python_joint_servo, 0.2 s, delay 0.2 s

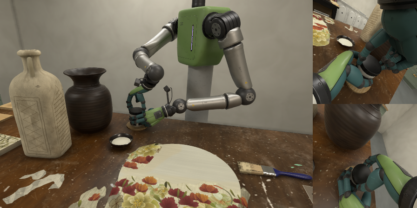R joints 61 -15 -91 69 39 -116 140, 453 125 88, -1 -1 -100, 51 -86 0, 65, tips 15 4 125, 23 85 125, 5 83 125, -10 43 56, -22 42 51. L joints -20 16 -15 109 -8 -14 94, 455 127 47, 55 -74 -39, -80 -59 0, 63, tips 15 -8 124, 24 -85 125, 6 -86 126, -10 -43 56, -22 -42 51. Camera 731 992 452, -38 -86 -35, -92 40 1
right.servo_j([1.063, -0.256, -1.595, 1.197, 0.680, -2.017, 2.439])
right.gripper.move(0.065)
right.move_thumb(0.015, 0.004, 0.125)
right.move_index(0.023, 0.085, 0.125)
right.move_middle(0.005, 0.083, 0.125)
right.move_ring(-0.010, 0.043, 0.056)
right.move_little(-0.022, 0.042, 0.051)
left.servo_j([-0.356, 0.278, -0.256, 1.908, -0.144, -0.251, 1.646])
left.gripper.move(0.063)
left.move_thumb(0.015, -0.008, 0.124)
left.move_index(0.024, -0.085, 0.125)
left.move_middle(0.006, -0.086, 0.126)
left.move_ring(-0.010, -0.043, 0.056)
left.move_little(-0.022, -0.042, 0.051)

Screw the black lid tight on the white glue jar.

right.servo_j([1.062, -0.256, -1.593, 1.196, 0.680, -2.016, 2.441])
right.gripper.move(0.067)
right.move_thumb(0.015, 0.003, 0.125)
right.move_index(0.023, 0.087, 0.125)
right.move_middle(0.005, 0.085, 0.125)
right.move_ring(-0.010, 0.042, 0.056)
right.move_little(-0.021, 0.041, 0.052)
left.servo_j([-0.357, 0.274, -0.255, 1.907, -0.146, -0.250, 1.645])
left.gripper.move(0.048)
left.move_thumb(0.017, -0.040, 0.119)
left.move_index(0.022, -0.068, 0.123)
left.move_middle(0.006, -0.069, 0.123)
left.move_ring(-0.011, -0.043, 0.056)
left.move_little(-0.021, -0.042, 0.051)
